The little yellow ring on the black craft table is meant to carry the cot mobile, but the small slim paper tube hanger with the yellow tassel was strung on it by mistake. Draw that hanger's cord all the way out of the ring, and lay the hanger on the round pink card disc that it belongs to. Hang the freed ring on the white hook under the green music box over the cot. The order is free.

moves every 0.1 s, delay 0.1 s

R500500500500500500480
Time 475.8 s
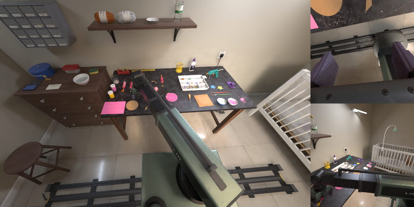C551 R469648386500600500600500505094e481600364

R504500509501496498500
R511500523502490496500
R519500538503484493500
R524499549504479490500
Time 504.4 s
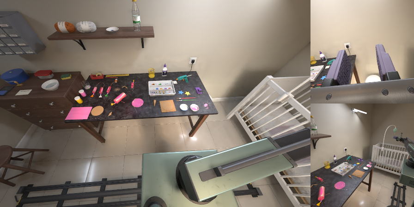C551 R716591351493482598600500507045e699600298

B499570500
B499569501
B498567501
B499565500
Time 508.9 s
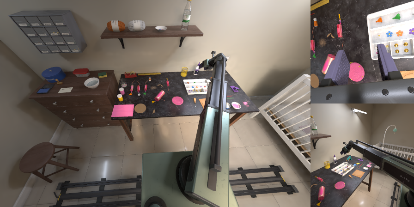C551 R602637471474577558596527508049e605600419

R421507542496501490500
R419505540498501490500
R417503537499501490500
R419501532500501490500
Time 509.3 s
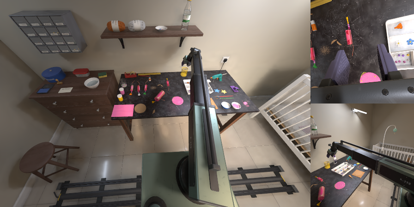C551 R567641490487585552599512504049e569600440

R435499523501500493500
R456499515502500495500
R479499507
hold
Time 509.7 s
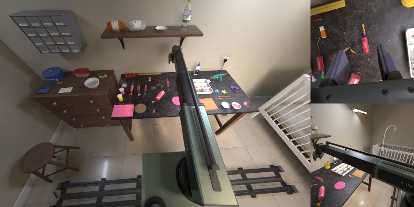C551 R539641501498585553600500503049e540600450

hold
hold
R500500500
R500502500
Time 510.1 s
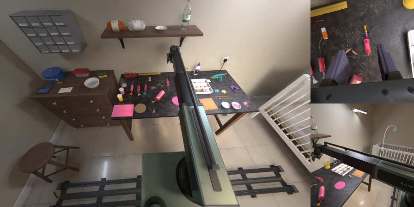C551 R537641501498585553600500504049e538600450

R500506500e500506500
R500512500e501511500
R500516500e501516500
R500520500e501519501
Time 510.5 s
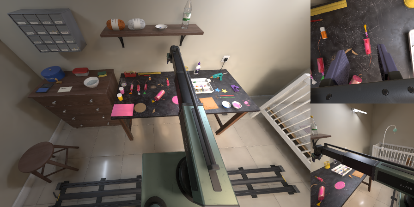C551 R537641501498585553600500504049e538599450

R500524500e500521502
R500528500e500522503
R500528500e500522503
R500527500e500521501
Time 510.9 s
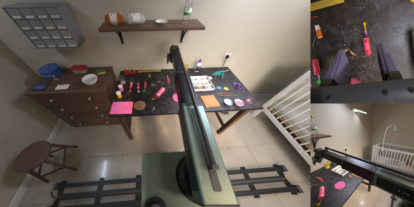C551 R537641501498585552600500504049e538598451

R500527500e500521501
R500527500e500521501
R500526500e500521500
R500526500e501522500
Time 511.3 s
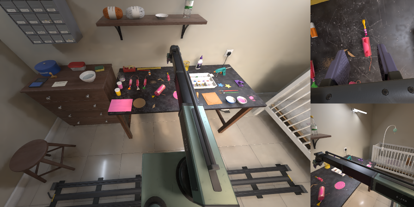C551 R537641501498586552600500504049e538598451

R500526500e501522500
R500526500e500521500
R500527500e500521501
R500527500e500521501
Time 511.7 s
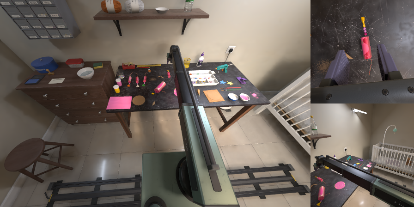C551 R537641501498586552600500504049e538598451

R500526500e500521500
R500527500e500521500
R500526500e500521500
R500527500e500521500
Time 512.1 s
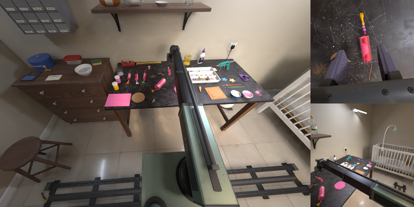C551 R537641501498586552600500504049e538598451

R500526499e500522500
R500526500e500521500
R500526500e500522500
R500525500e500521500
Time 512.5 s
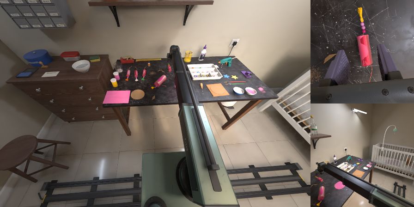C551 R537641501498586552600500504049e538598451

R500521500e501521498
R500516500e501518498
R500510500e500510499
hold
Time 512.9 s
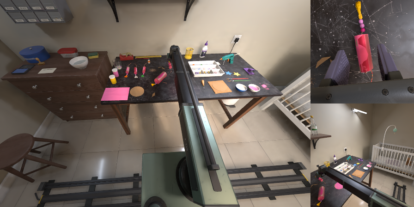C551 R537641501498585553600500504049e538599450

hold
hold
hold
hold
R500504500e501504500
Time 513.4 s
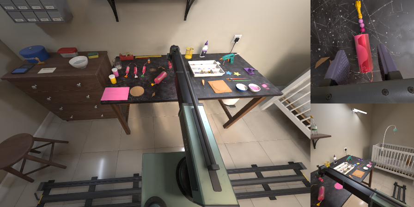C551 R537641501498585553600500504049e538600450

R500512500e501512500
R500520500e500519501
R500522500e500522500
R500520500e500520500
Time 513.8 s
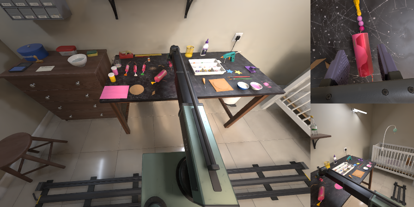C551 R537641501498585553600500504049e538598450

R500512500e500513500
R500504500
hold
hold
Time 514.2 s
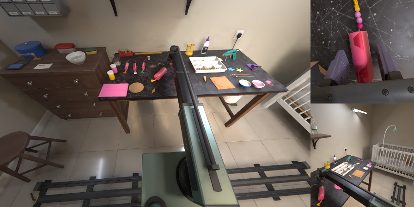C551 R537641501498585553600500504049e538600450

hold
R500500500500500500497
R500500500500500500496
hold
R500500500500500500497
hold
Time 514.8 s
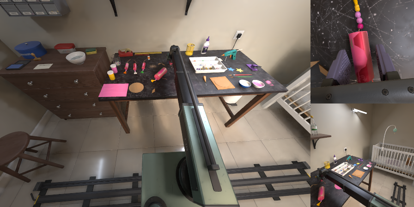C551 R537641501498585553600500504045e538600450

R500500500500500500497
hold
R500500500500500500497
hold
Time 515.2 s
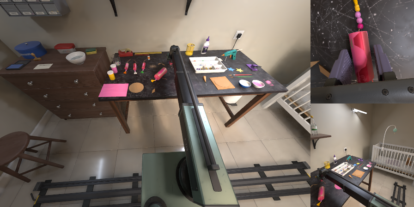C551 R537641501498585553600500504039e538600450

R500500500500500500497
hold
R500500500500500500497
hold
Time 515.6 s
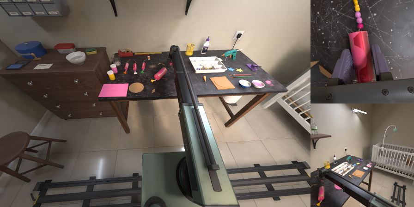C551 R537641501498585553600500504033e538600450

R500500500500500500497
hold
hold
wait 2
R500499500
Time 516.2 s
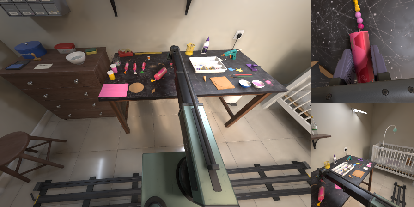C551 R537641501498585553600500504029e538600450

R500493500e501493500
R500485500e501485500
R500478500e501480499
R500473500e500478497
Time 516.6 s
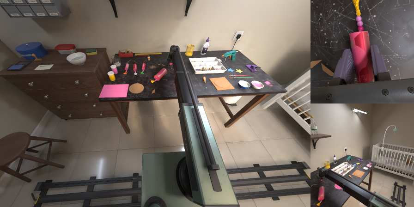C551 R537641501498585553600500504029e538600450

R500472500e500478497
R500473500e501478498
R500473500e501479499
R500474500e500479499
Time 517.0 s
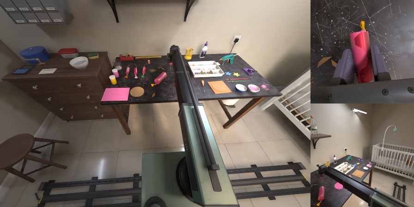C551 R537640501498584554600500504029e538600450

R500476500e500479501
R500481500e500479503
R500490500e500488502
hold
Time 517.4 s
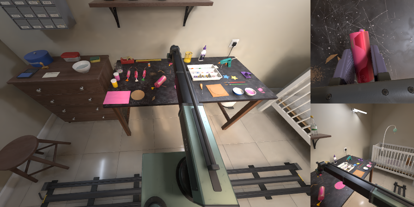C551 R537641501498585553600500504029e538600450

hold
hold
hold
hold
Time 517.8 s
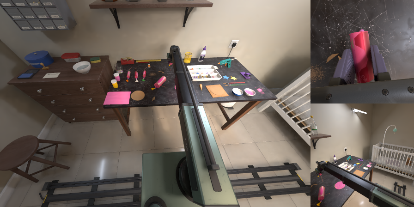C551 R537641501498585553600500504029e538600451

hold
hold
hold
hold
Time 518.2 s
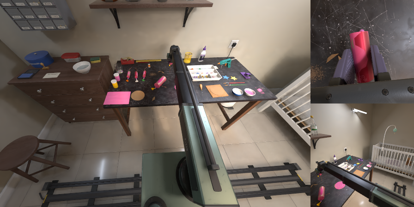C551 R537641501498585553600500504029e538600450

hold
hold
hold
R504499489501499500500
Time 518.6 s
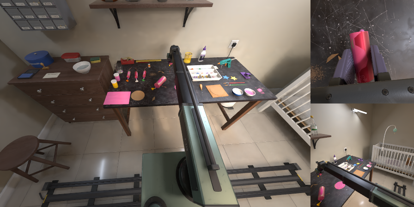C551 R537641501498585553600500504029e538600450

R508497476502499500500
R511496465504499501500
R513496459504499501500
R515496456504499501500
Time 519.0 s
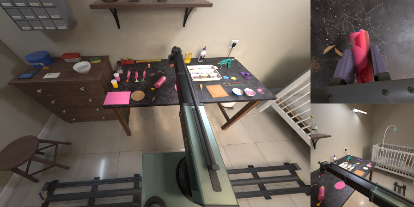C551 R540640492497583556600500505029e541600440

R515495456505499501500
R516496457505500500500
R516496457504500500500
R516495457504500500500
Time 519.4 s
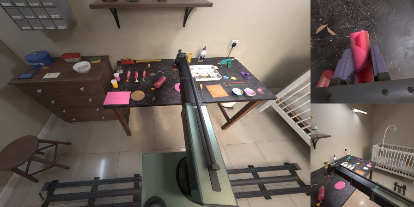C551 R547638472496579562600501506029e547600418

R517495457505501500500
R516495458505501500500
R516495459504501500500
R514496467503501500500
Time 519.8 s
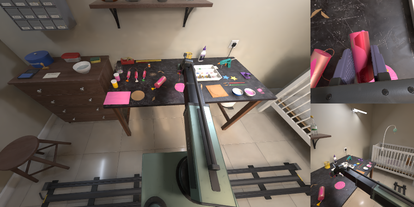C551 R554636453496574567600501505029e553600396

R509498478502501500500
R505499490
hold
hold
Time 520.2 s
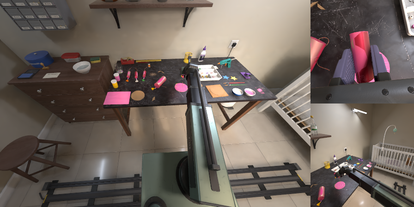C551 R558634443497571570600500504029e556600384

hold
hold
hold
hold
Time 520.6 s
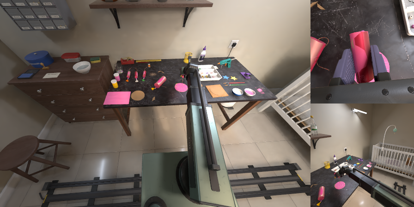C551 R558634443497571570600500504029e556600384

hold
hold
hold
hold
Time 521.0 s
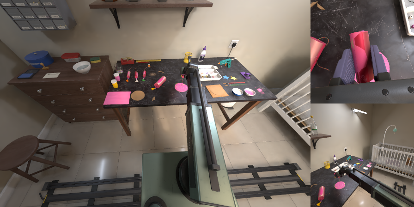C551 R558634443497572570600500504029e556600384

hold
R500502500
R500509500e499509500
R500517500e499517500
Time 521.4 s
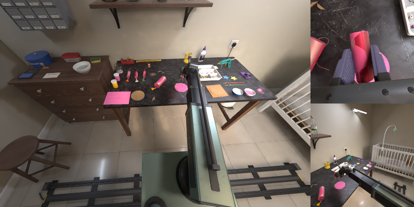C551 R558634443497572570600500504029e556600384

R500524500e500521501
R500528500e500522502
R500528500e500522502
R500526500e499522501
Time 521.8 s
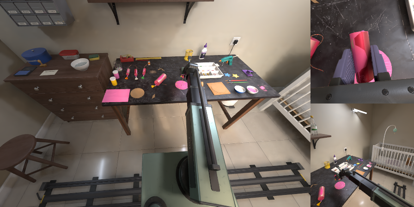C551 R558635443497573569600500504029e556600385

R500526500e500521500
R500524500e500521499
R500518500e500521497
R500510500e500512497
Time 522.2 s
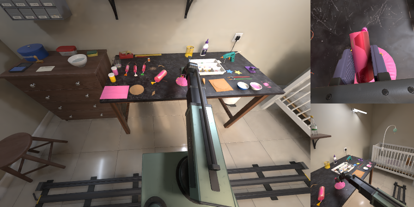C551 R558635443497573569600500504029e556600385

hold
hold
hold
hold
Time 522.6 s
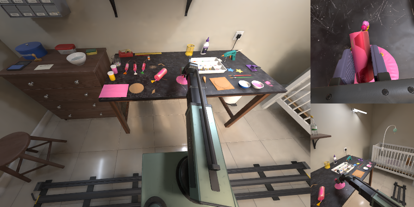C551 R558634443497572570600500504029e556600384

hold
hold
R500502497499500499500
R500503493497500499500
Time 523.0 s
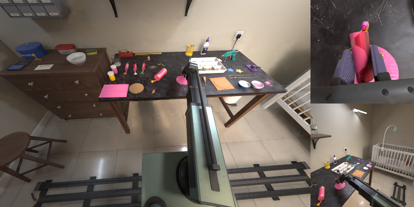C551 R558634443497572570600500504029e556600384

R501505491496500500500
R501506489495500500500
R500506488495500500500
R500507488494501500500
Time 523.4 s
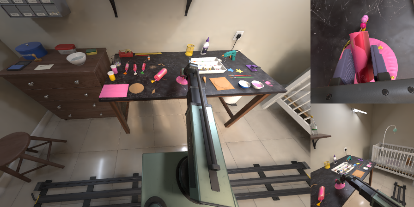C551 R558636439497575566600500504029e556600382

R501508489493501499500
R500508490492500499500
R500507492493500500500
R501506495494500500500
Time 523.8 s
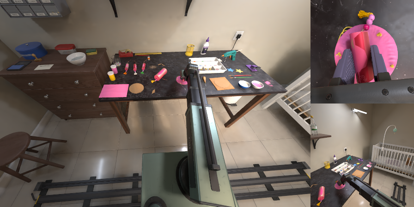C551 R558639434499582558600499503029e556600381

hold
R500501500499500500529
hold
hold
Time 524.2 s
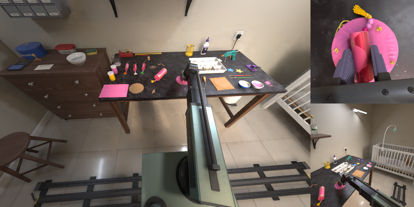C551 R559641433498585553600500503029e556600382

hold
hold
hold
hold
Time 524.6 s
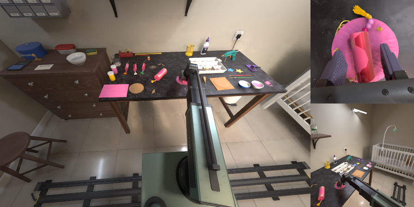C551 R559641433498585553600500503058e556600382

hold
R500498500
R500493500e500493499
R500485500e500486499
R500478500e500480498
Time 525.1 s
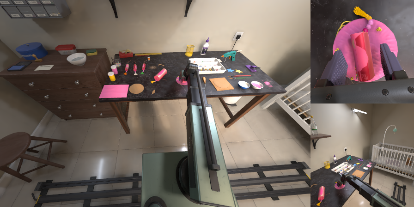C551 R559641433498585553600500503058e556600382

R500473500e500478497
R500471500e500478496
R500472500e500478497
R500473500e500478499
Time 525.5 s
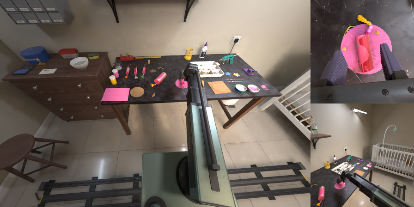C551 R559640433498584555600500503058e556601382

R500473500e500479499
R500474500e500479499
R500475500e500479500
R500479500e500479502
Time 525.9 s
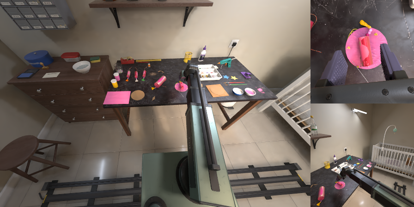C551 R559640433498584554600500503058e556601382

R500485500e500484502
hold
hold
hold
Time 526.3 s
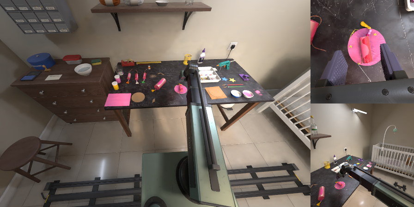C551 R559641433498585553600500503058e556599382

hold
hold
hold
hold
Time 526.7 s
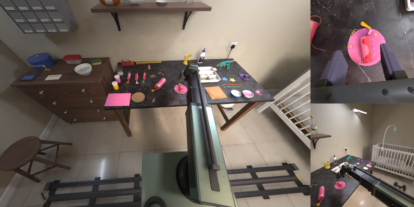C551 R559641433498585553600500503058e556600382

hold
hold
hold
hold
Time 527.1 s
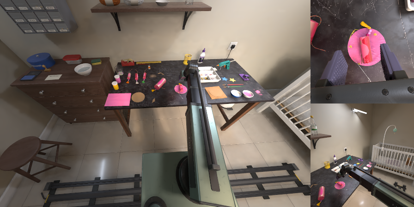C551 R559641433498585553600500503058e556600382

done
